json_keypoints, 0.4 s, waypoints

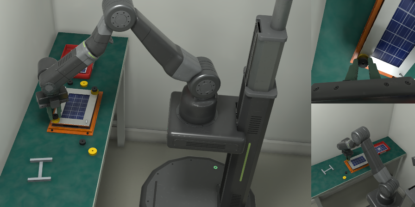R 611 81 57, 0 0 -100, -87 -48 0, 23. Base. Camera 167 1401 1376, 3 -74 -68, -100 -8 4
{"arm": {"points": [611.8, 80.6, 177.0, 630.0, 90.8, 57.0, 592.8, 70.2, 57.1]}, "base": [0.0, 0.0, 0.000]}

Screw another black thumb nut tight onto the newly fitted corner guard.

{"arm": {"points": [611.8, 80.3, 177.5, 628.8, 72.2, 57.6, 595.1, 88.7, 57.5]}}
